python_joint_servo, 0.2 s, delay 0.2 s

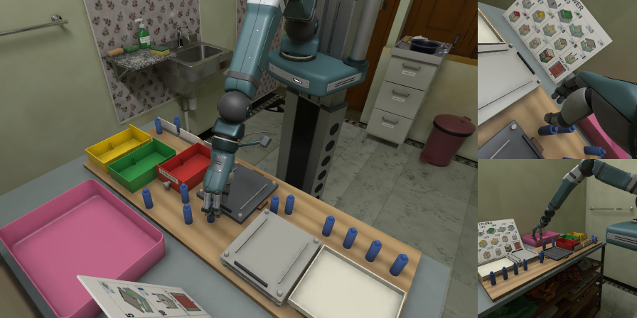R joints -30 51 87 5 0, 631 344 958, 0 0 -100, 87 50 0, 33, tips 15 23 125, 24 71 125, 6 71 125. Torso joints 739. Base. Camera 878 754 1486, -46 -63 -63, -81 58 2
arm.servo_j([-0.519, 0.897, 1.512, 0.089, 0.001])
arm.gripper.move(0.033)
arm.move_thumb(0.015, 0.023, 0.125)
arm.move_index(0.024, 0.071, 0.125)
arm.move_middle(0.006, 0.071, 0.125)
torso.move(0.739)
base.move(0.000, 0.000, 0.000)

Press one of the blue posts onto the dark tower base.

arm.servo_j([-0.446, 0.864, 1.584, 0.050, 0.001])
